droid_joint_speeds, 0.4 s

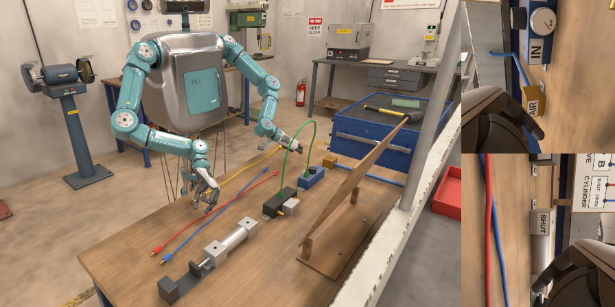R joints 32 42 -70 93 -16 -75 46, 470 -351 57, 14 -72 -68, 99 16 3, 18, tips 15 24 124, 15 71 125, 6 43 74. L joints 50 24 -92 79 0 -94 62, 477 263 54, -2 73 -68, -100 -7 -4, 18, tips 15 -24 124, 15 -70 126, 6 -44 75. Torso joints 438. Base. Camera 1094 -859 653, -62 65 -44, 73 68 -2

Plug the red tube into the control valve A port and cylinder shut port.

[0.00, -0.01, 0.00, 0.00, 0.00, -0.01, -0.01, 0.81, 0.000, 0.000, 0.000, 0.000, 0.000, 0.000, 0.000, 0.000, 0.000, 0.00, 0.01, 0.00, 0.01, 0.00, 0.01, 0.00, 0.81, 0.000, 0.000, 0.000, 0.000, 0.000, 0.000, 0.000, 0.000, 0.000, 0.000, 0.000, -0.269, -0.002]
